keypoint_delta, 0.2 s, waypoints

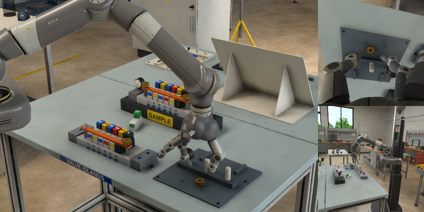R 108 856 1421, -1 100 0, -84 -1 55, 56, tips 0 -41 176, 30 124 157, 0 38 178, -30 125 156. Base. Camera 938, -1 42 91, 100 2 0

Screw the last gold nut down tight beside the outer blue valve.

R498510501507500497499501502t500500500i500500500m500500500r500499500 B500500500
